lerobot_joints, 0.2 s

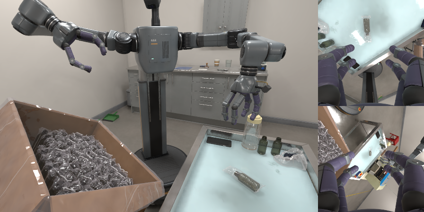R joints 51 112 -52 102 -32 85 73, 455 -409 560, 12 69 -71, -21 72 66, 81, tips 22 -53 176, 22 47 176, -22 47 176, -22 -48 176. L joints 92 32 -101 62 -80 79 -53, 738 139 312, 2 -7 -100, 14 -99 7, 93, tips 22 58 176, 22 -54 176, -22 -54 176, -22 54 176. Torso joints 713. Camera 1244 -386 619, -89 29 -36, 32 95 -3
{"right_j1.pos": 50.9, "right_j2.pos": 112.1, "right_j3.pos": -51.8, "right_j4.pos": 102.4, "right_j5.pos": -31.9, "right_j6.pos": 85.2, "right_j7.pos": 72.6, "right_grip.pos": 53, "right_thumb_x.pos": 22.1, "right_thumb_y.pos": -52.6, "right_thumb_z.pos": 175.9, "right_index_x.pos": 22.1, "right_index_y.pos": 47.3, "right_index_z.pos": 175.7, "right_middle_x.pos": -22.1, "right_middle_y.pos": 47.3, "right_middle_z.pos": 175.7, "right_ring_x.pos": -22.1, "right_ring_y.pos": -47.5, "right_ring_z.pos": 175.7, "left_j1.pos": 92.3, "left_j2.pos": 32.1, "left_j3.pos": -101.5, "left_j4.pos": 62.0, "left_j5.pos": -80.5, "left_j6.pos": 79.2, "left_j7.pos": -53.2, "left_grip.pos": 62, "left_thumb_x.pos": 22.1, "left_thumb_y.pos": 58.3, "left_thumb_z.pos": 176.4, "left_index_x.pos": 22.1, "left_index_y.pos": -54.0, "left_index_z.pos": 176.1, "left_middle_x.pos": -22.1, "left_middle_y.pos": -54.0, "left_middle_z.pos": 176.1, "left_ring_x.pos": -22.1, "left_ring_y.pos": 54.0, "left_ring_z.pos": 176.1, "t1.pos": 712.6}

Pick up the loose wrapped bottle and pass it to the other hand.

{"right_j1.pos": 52.1, "right_j2.pos": 110.3, "right_j3.pos": -59.0, "right_j4.pos": 99.9, "right_j5.pos": -24.9, "right_j6.pos": 84.3, "right_j7.pos": 64.6, "right_grip.pos": 59, "right_thumb_x.pos": 22.1, "right_thumb_y.pos": -54.5, "right_thumb_z.pos": 176.1, "right_index_x.pos": 22.1, "right_index_y.pos": 54.5, "right_index_z.pos": 176.3, "right_middle_x.pos": -22.1, "right_middle_y.pos": 54.5, "right_middle_z.pos": 176.3, "right_ring_x.pos": -22.1, "right_ring_y.pos": -54.8, "right_ring_z.pos": 176.3, "left_j1.pos": 87.9, "left_j2.pos": 30.5, "left_j3.pos": -101.4, "left_j4.pos": 56.3, "left_j5.pos": -80.7, "left_j6.pos": 75.1, "left_j7.pos": -55.9, "left_grip.pos": 63, "left_thumb_x.pos": 22.1, "left_thumb_y.pos": 57.6, "left_thumb_z.pos": 176.3, "left_index_x.pos": 22.1, "left_index_y.pos": -57.6, "left_index_z.pos": 175.9, "left_middle_x.pos": -22.1, "left_middle_y.pos": -57.6, "left_middle_z.pos": 175.9, "left_ring_x.pos": -22.1, "left_ring_y.pos": 57.6, "left_ring_z.pos": 175.8, "t1.pos": 712.6}
